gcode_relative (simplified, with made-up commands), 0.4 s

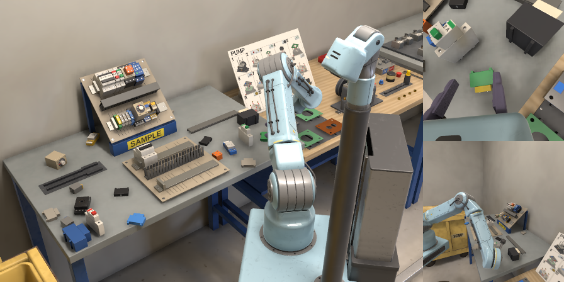R 165 -569 43, 74 5 -67, 7 -100 0, 66. Base. Camera 62 1122 1089, 16 -82 -55, -98 -17 -3

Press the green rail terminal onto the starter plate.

G91 G1 X-3.1 Y-2.0 Z-6.0 A0.1 B0.1 C-0.7 S66.4
